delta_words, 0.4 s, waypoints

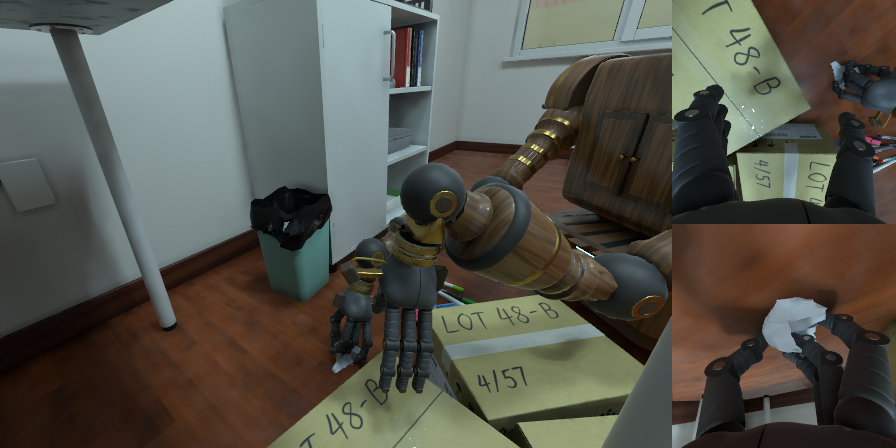R -15 561 528, -34 89 -30, 48 -10 -87, 16, tips 0 -25 146, 23 43 147, 0 8 147, -23 4 147. L 65 354 347, -20 98 -2, -9 0 100, 126, tips 0 76 145, 23 -74 147, 0 -74 147, -23 -74 147. Camera 585, -2 41 91, 100 5 0

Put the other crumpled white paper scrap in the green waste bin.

R right 1 away 2 tipaway 0 close 16t500509500i500499500m500492500r500497499 L up 1 away 2 tipaway 0
